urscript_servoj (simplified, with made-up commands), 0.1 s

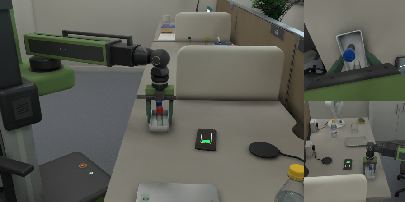R joints 69 79 0 -90 66, 268 -556 21, 0 0 -100, 71 -71 0, 74. Torso joints 527. Camera -510 -1401 569, 61 70 -38, 75 -66 -1
servoj([1.1985, 0.079, 0.0025, -1.5749, 1.1562])
rq_move(83)
set_torso([0.527])

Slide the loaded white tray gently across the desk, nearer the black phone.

servoj([1.1473, 0.059, 0.0009, -1.5700, 1.2083])
rq_move(94)
